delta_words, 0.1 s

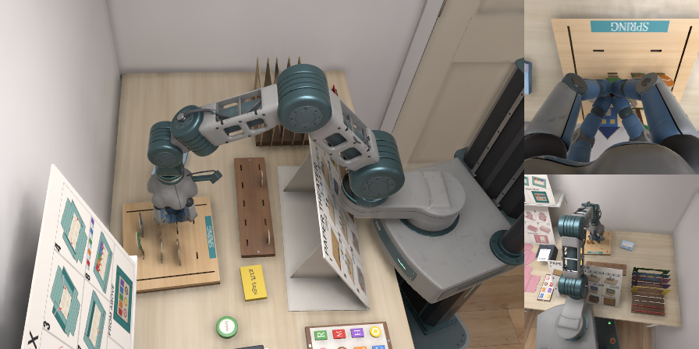R -125 1118 697, 2 100 1, -59 2 -81, 4, tips 0 -11 157, 11 0 156, 0 11 156, -11 0 157. Base. Camera 2017, 6 80 59, 100 -7 0

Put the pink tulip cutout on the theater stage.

R right 2 down 4 away 1 ccw 1 tipleft 1 close 4t500513493i482502489m501482488r523502486 B500500500
